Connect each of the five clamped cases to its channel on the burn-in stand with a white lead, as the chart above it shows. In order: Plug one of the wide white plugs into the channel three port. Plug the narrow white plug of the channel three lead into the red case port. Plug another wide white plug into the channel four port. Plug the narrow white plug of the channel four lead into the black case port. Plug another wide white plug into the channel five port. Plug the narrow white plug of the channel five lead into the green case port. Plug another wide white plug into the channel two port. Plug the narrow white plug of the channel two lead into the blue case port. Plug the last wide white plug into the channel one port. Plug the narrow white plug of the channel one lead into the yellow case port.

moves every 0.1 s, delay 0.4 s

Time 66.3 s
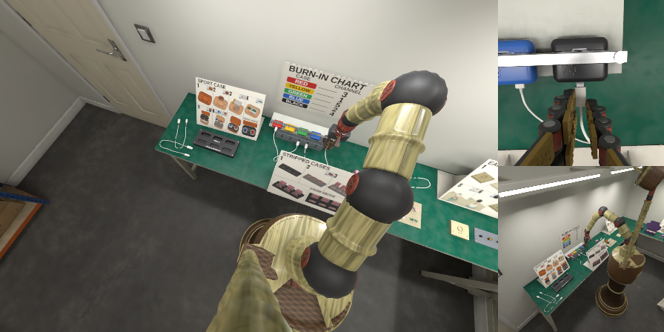C569 R606738374500600500594500466011e585580321

R504496509
R504496510
R504496509
R504496510
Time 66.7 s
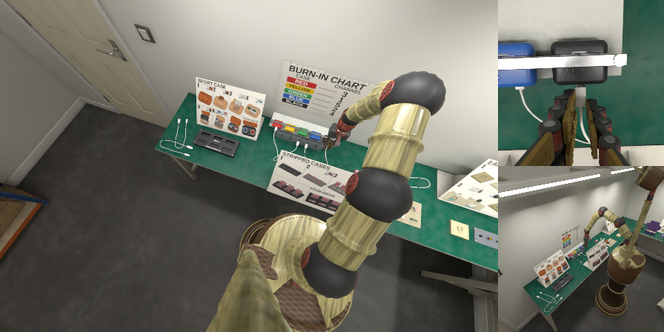C569 R607738376500600499594500466011e585581323

R504496509
R503497506
R501498502
R500498500
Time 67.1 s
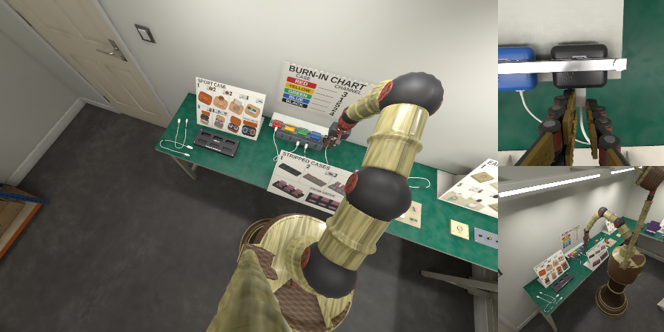C569 R607738377499600498594500466011e585582324

R499499498
hold
hold
R500498498500500500511
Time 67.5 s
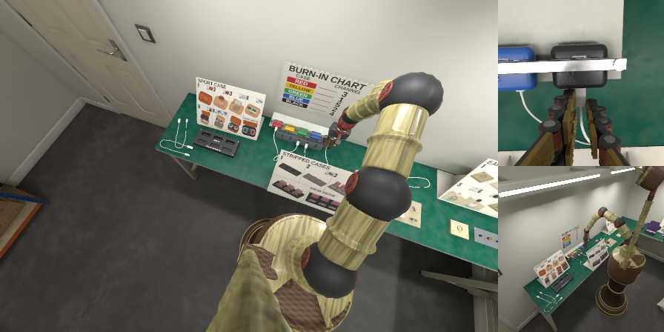C569 R607738376500600499594500466011e585581323

hold
hold
hold
hold
